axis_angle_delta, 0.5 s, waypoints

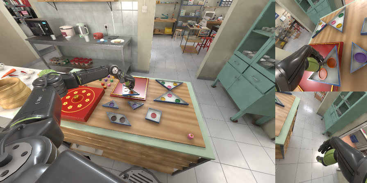R 289 -445 186, 0 0 -100, 97 -25 0, 15, tips 15 32 125, 21 62 125, 4 62 125, -12 62 122, -27 64 109. L 585 293 79, 3 0 -100, -80 60 -2, 0, tips 17 -42 124, 20 -55 126, 4 -51 125, -12 -46 120, -28 -50 109. Base. Head 22 43. Camera 97 31 566, 67 28 -69, 38 -92 0

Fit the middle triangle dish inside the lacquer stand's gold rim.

right position: 0.0 0.0 0.0; gripper: 1.5; index: 0.0 0.1 0.0; middle: 0.0 -0.1 0.1; ring: 0.0 0.0 0.0; little: 0.0 0.0 0.0
left position: 0.8 6.0 0.0; rotation: 0.02 -0.02 -1.00 7.9; thumb: -0.2 -2.9 -1.5; index: -0.1 2.0 -0.9; middle: 0.1 0.5 -0.2; ring: 0.1 0.3 -0.2; little: 0.0 0.0 0.0
base: 0.0 0.0 0.0
head: -0.2 0.0
